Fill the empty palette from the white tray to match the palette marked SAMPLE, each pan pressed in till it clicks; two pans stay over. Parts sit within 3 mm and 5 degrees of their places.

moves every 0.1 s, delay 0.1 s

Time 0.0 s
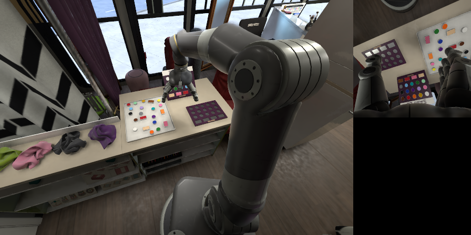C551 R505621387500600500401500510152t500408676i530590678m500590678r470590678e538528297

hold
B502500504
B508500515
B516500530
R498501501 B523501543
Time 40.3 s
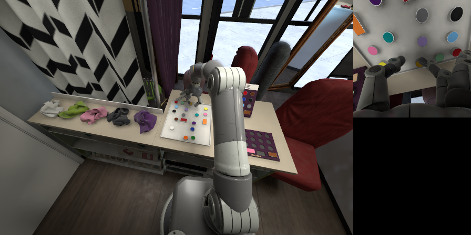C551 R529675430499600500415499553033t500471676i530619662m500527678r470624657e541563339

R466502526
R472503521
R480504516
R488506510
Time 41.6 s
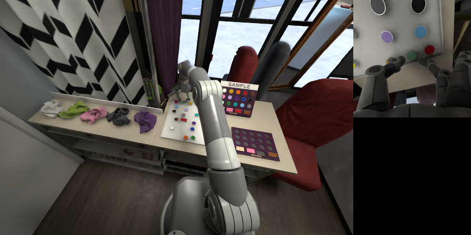C551 R513679443498600501415498553033t500471676i530619662m500527678r470624657e530582349

R499513499
R499509500
R500505500
hold
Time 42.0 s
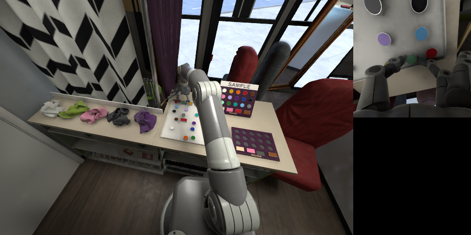C551 R512684443498600501415498553033t500471676i530619662m500527678r470624657e530584349

hold
Rt500503500m500496500
Rt500504500
Rt500504500m500495500
Rt500504500m500495500
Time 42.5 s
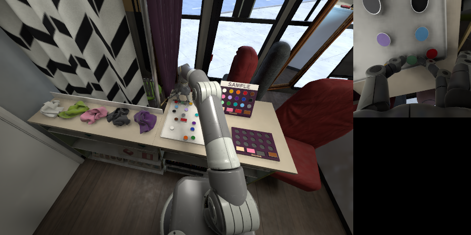C551 R512684443498600501415498553028t500473676i530619662m500524678r470624657e530584349

Rt500501500i500505495m500497499r500499501
Ri500503497m500497499r500497503
R500499500t500501499i500501499r500496504
R500491500t500503499i500501499m500496499r500495504
R502482498r500493505
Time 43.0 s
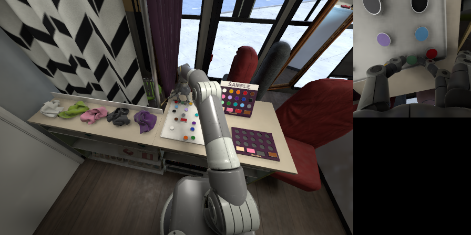C551 R512684442498600501415498553027t500473676i530617664m500523678r470622659e530584349

R511479489i500502498r500493505
R522482478
R531488469500501500500
R536494463
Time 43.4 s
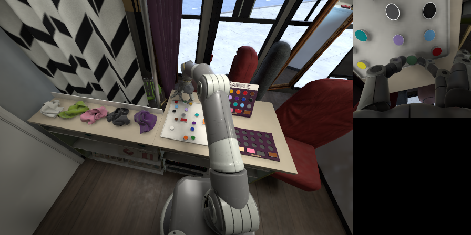C551 R521675434499600502415498553026t500473676i530613666m500523678r470614665e536568343

R537498461499501500500
R538499462i500505496r500499501
R538500462
R538500462499501500500
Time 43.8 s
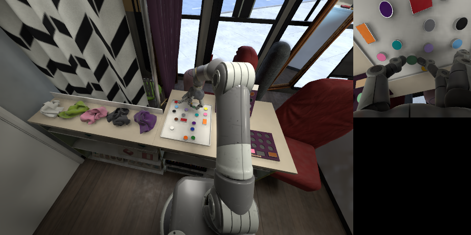C551 R538675417498600502416498554026t500473676i530614666m500523678r470614665e545554332

R538500462
R538500462
R537500462499501500500e511481478
R538499462e511483478
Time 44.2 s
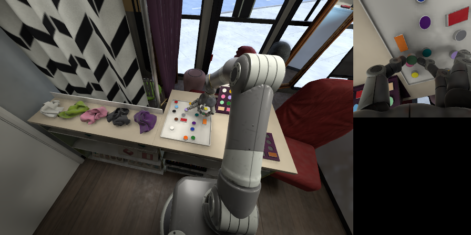C551 R553675402498600501416498555026t500473676i530615666m500523678r470613666e550546324

R538499463
R538500462499501499500
R537500462
R537500462500501500500
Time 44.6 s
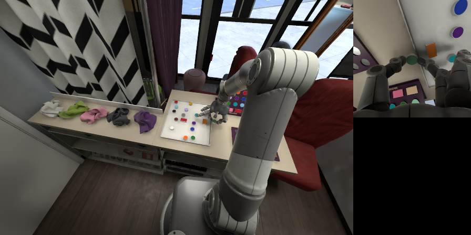C551 R571675383499600501417498556026t500473676i530615665m500523678r470613666e558538312

R538500462
R538500462499501500500
R537500462
R537500463
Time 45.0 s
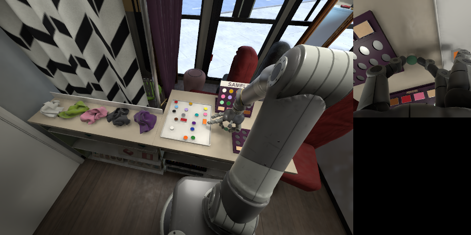C551 R588675366498600501418498557026t500473676i530615665m500523678r470613666e564534303

R534500466499501500500
R529501471
R522504478500501499500
R515506485500501499500
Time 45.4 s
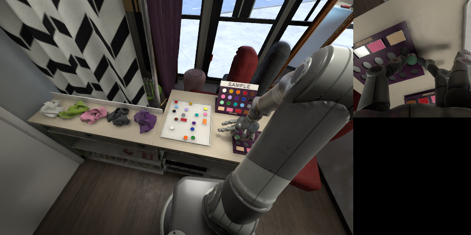C551 R601676353498600501418498558026t500473676i530615665m500523678r470613666e568532297

R508507492
R502507498
R500505500
hold
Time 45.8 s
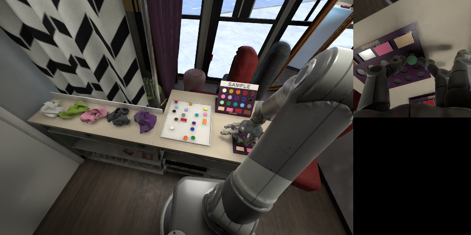C551 R603678351499600501419498558026t500473676i530615665m500523678r470613666e570533298

R500500500
hold
hold
R499505499
R498509498
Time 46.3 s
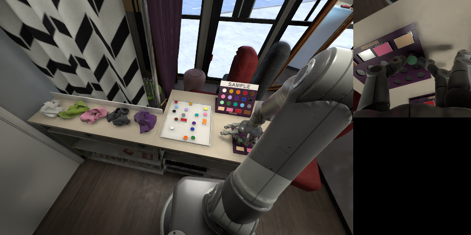C551 R603679351499600501419498558026t500473676i530615665m500523678r470613666e570533299

R498510499
R499507500
R500504500
hold
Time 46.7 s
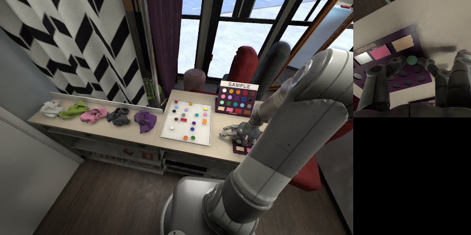C551 R602683351499600501419499558026t500474676i530615665m500523678r470613666e571534300

hold
Rt500501500i500502499m500498500
Rt500499500i500501500m500499500
Rt500498500m500501500
Rt500497500m500503500
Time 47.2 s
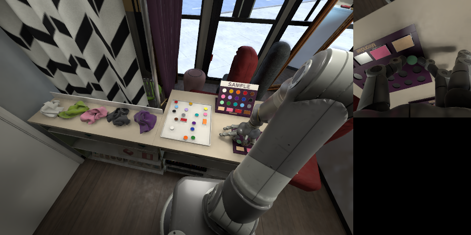C551 R603683351499600501419499558027t500474676i530616665m500524679r470613666e571534300

Rt500495500m500504499
Rt500494500i500503498m500506499r500503498
Rt500494501i500507494m500504500r500507495
Rt500494500r500509493
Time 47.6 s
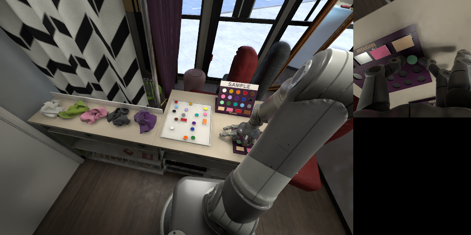C551 R603683351499600501419499558034t500470675i530615666m500528678r470614665e571534300

R500496500i500507494r500507494
R500489500t500496501i500505495r500505496
R493488505501500501500t500501501
R480493514502500503500t500503500i500502498r500502499
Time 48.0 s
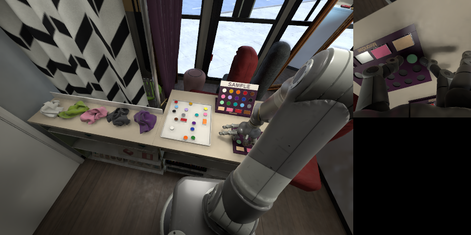C551 R602680351499600501419498558042t500464676i530623659m500530678r470624658e569533298

R479501517502500504500t500503500
R489506509501500502500
R498508501r500502498
R500508499
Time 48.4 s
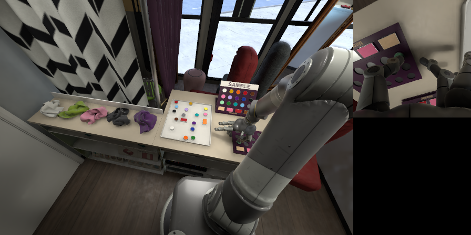C551 R596680356495600503419494558040t500467676i530625657m500530678r470623659e569534299

R499509500
hold
R499508500
hold
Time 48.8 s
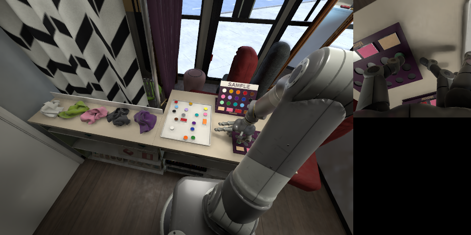C551 R596680356497600503419496558038t500468675i530624657m500530678r470623659e569534301

hold
R498498500t500498502
R495490500
R482486500
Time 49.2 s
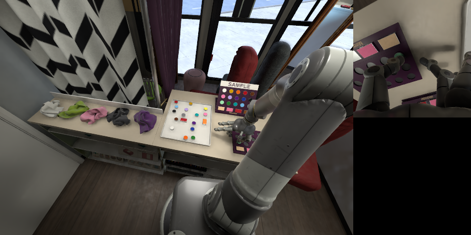C551 R595679356496600503419495558040t500467676i530624657m500530678r470623659e568533299

R467486501500501500500t500501500
R455492502t500501499
R449498502
R448500502500501500500
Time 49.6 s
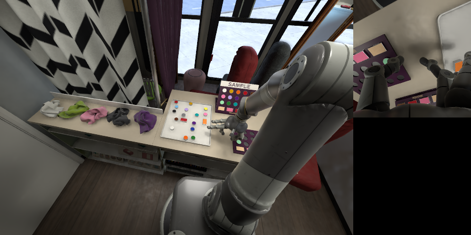C551 R577675357496600503419495559039t500468676i530624657m500530678r470623659e559529295

R448500502499501499500
R447499502
R447500502
R448500502500500500500
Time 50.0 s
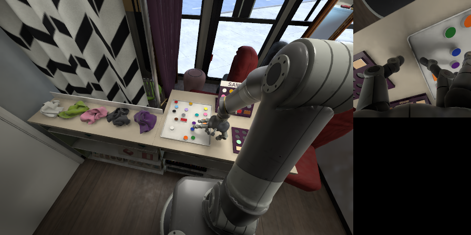C551 R556675357498600502420497560039t500468676i530624657m500530678r470623659e552528295

R449500502
R453501502500501500500
R460503502499501500500
R472506501
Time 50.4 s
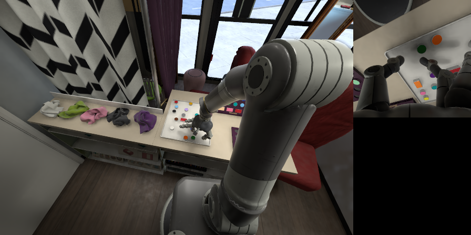C551 R535675358499600502421498561039t500468676i530624657m500530678r470623659e544528296

R483509501
R492507501
R498504500
R500502499500500500500
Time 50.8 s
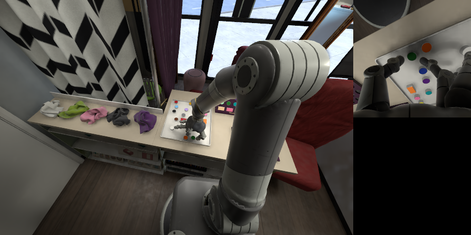C551 R528678359499600501421498561039t500468676i530624657m500530678r470623659e541530300

hold
hold
hold
R501507501
R501513502
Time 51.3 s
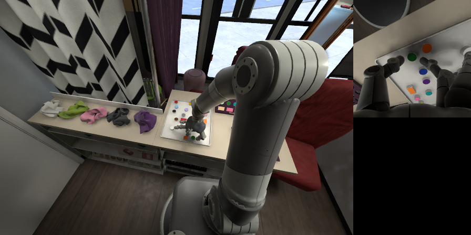C551 R528678358499600501421498561039t500468676i530624657m500530678r470623659e541530300

R500513502
R500509500
R500505499
hold
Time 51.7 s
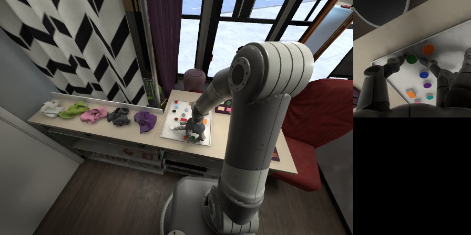C551 R528684359499600501421499561039t500468676i530624657m500530678r470623659e541532305

R500500500
hold
Rt500504500m500495500r500502498
Rt500511500m500489500
Rt500503500i500498502m500496499r500500499
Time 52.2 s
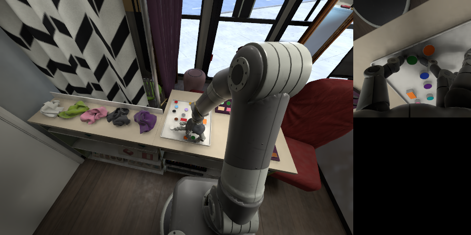C551 R528684359499600501421498561038t500468676i530624657m500529678r470623659e541532305

Rt500502500i500501500m500497500r500502498
Rt500501500i500500501m500496499
Rt500503499i500496503m500495499r500502498
R500498500r500499500
